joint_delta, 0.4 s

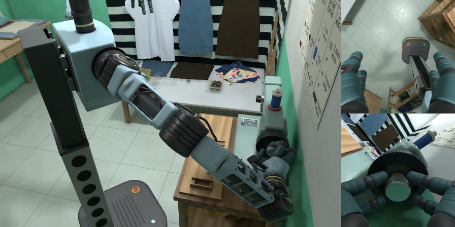R joints 54 80 -107 50 36 89 83, 440 -519 205, 69 72 0, 41 -40 82, 24, tips 19 -21 108, 19 19 108, -19 20 108, -19 -20 108. L joints 158 59 -127 104 126 -107 130, 382 292 475, 0 0 -100, 0 -100 0, 112, tips 19 66 131, 19 -66 131, -19 -66 131, -19 66 131. Torso joints 721. Base. Camera -116 -927 819, 36 72 -59, 87 -48 -5

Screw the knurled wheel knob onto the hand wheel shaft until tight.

R460500492443527567502509t500495500i500505501m500505500r500496501
